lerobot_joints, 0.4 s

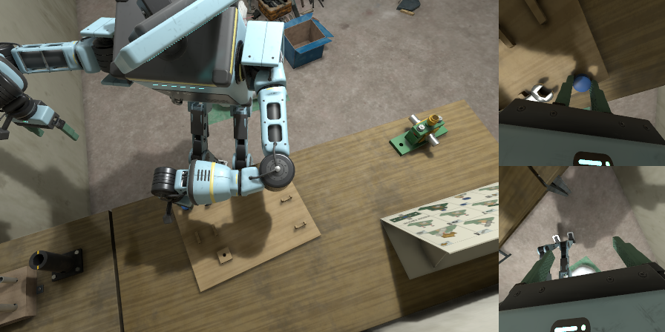R joints 139 77 -80 127 112 -110 54, 353 -356 247, 0 0 -100, 0 -100 0, 110. L joints 105 17 -85 100 78 -93 74, 459 21 27, 0 -1 -100, -15 -99 1, 31. Torso joints 385. Base. Camera 705 358 973, -40 -14 -91, -16 98 -8
{"right_j1.pos": 138.8, "right_j2.pos": 77.0, "right_j3.pos": -80.0, "right_j4.pos": 126.6, "right_j5.pos": 112.3, "right_j6.pos": -110.3, "right_j7.pos": 54.2, "right_grip.pos": 100, "left_j1.pos": 105.2, "left_j2.pos": 17.2, "left_j3.pos": -84.8, "left_j4.pos": 100.1, "left_j5.pos": 77.6, "left_j6.pos": -93.1, "left_j7.pos": 73.6, "left_grip.pos": 28, "t1.pos": 385.3, "forward.pos": 0.0, "left.pos": 0.0, "turn_left.pos": 0.0}

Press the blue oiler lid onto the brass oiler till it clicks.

{"right_j1.pos": 138.8, "right_j2.pos": 77.0, "right_j3.pos": -80.0, "right_j4.pos": 126.7, "right_j5.pos": 112.3, "right_j6.pos": -110.3, "right_j7.pos": 54.2, "right_grip.pos": 100, "left_j1.pos": 107.9, "left_j2.pos": 17.4, "left_j3.pos": -82.5, "left_j4.pos": 101.2, "left_j5.pos": 80.8, "left_j6.pos": -95.8, "left_j7.pos": 74.5, "left_grip.pos": 19, "t1.pos": 385.4, "forward.pos": 0.0, "left.pos": 0.2, "turn_left.pos": 0.0}
